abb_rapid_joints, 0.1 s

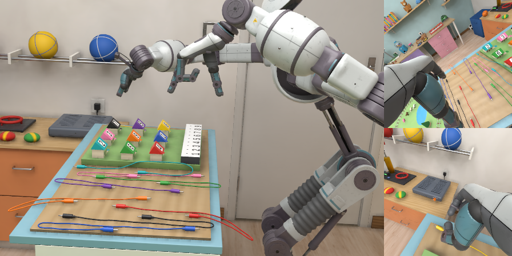R joints 108 46 -81 101 40 -104 139, 839 -292 164, 40 6 -91, 12 -99 -1, 7, tips 25 38 133, 27 78 135, 8 54 93. L joints -55 69 117 134 95 -79 25, 428 499 387, 0 0 -100, -100 0 0, 83, tips 21 14 152, 22 -125 154, 8 -55 93. Torso joints 397. Base. Camera 307 1909 688, 8 -96 -28, -99 -10 5
T_ROB_R: MoveAbsJ [108.1,45.9,-80.9,101.3,40.4,-104.3,139.4], vmax, fine, tool0;
T_ROB_R: g_MoveTo 7.5;
T_ROB_R: Set_thumb [24.5,38.1,133.1];
T_ROB_R: Set_index [26.7,77.8,135.1];
T_ROB_R: Set_middle [8.4,54.2,93.0];
T_ROB_L: MoveAbsJ [-55.5,69.0,116.8,133.5,95.3,-79.3,24.7], vmax, fine, tool0;
T_ROB_L: g_MoveTo 83.4;
T_ROB_L: Set_thumb [21.4,13.8,151.9];
T_ROB_L: Set_index [22.0,-125.5,154.1];
T_ROB_L: Set_middle [8.1,-54.7,92.8];
Set_torso [397.5];
Set_base [0.0,0.0,0.0];

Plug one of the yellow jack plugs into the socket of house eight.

T_ROB_R: MoveAbsJ [104.6,43.3,-82.0,97.7,37.2,-106.1,149.6], vmax, fine, tool0;
T_ROB_R: g_MoveTo 7.6;
T_ROB_R: Set_thumb [24.4,38.5,133.4];
T_ROB_R: Set_index [26.6,78.7,135.4];
T_ROB_R: Set_middle [8.4,54.1,93.3];
T_ROB_L: g_MoveTo 83.3;
T_ROB_L: Set_thumb [21.4,13.5,151.9];
T_ROB_L: Set_index [21.8,-129.6,152.5];
T_ROB_L: Set_middle [8.1,-54.7,92.7];
